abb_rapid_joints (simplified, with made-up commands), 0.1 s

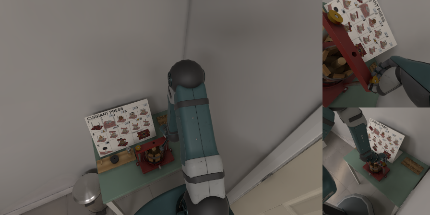R joints 12 45 133 -38 -27, 491 -97 203, 5 -29 -96, 99 15 1, 21, tips 16 29 124, 24 66 126, 6 65 125. Torso joints 842. Base. Camera 14 143 1014, 64 -26 -72, -38 -93 0
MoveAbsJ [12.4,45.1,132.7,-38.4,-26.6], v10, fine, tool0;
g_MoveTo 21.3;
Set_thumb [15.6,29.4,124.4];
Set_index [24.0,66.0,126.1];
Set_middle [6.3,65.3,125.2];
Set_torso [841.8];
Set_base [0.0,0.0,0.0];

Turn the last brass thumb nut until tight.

MoveAbsJ [12.9,44.8,132.1,-36.4,-21.5], v80, fine, tool0;
g_MoveTo 6.3;
Set_thumb [18.6,61.7,110.7];
Set_index [21.3,46.4,119.2];
Set_middle [5.6,50.6,118.7];
Set_base [-0.1,0.0,0.0];
